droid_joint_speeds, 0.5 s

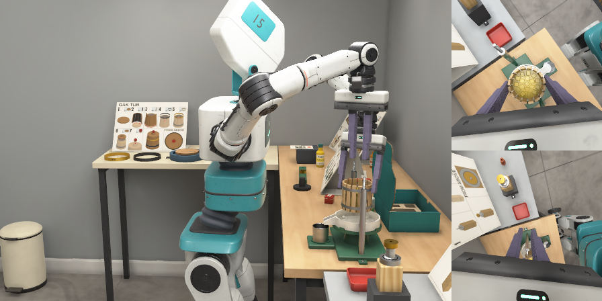R joints 149 52 -124 93 -57 105 -34, 411 -330 352, 0 -1 -100, -93 37 -1, 22. L joints 127 -3 -126 78 -26 60 120, 431 -99 194, -12 -27 -95, -92 38 0, 94. Torso joints 383. Base. Camera 277 -1752 679, -15 96 -22, 99 15 -1

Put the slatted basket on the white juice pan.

[0.00, 0.00, 0.00, 0.00, 0.00, 0.00, 0.00, 0.83, 0.00, -0.02, -0.04, 0.02, 0.00, -0.07, 0.10, 0.34, 0.000, 0.000, 0.000, 0.000]
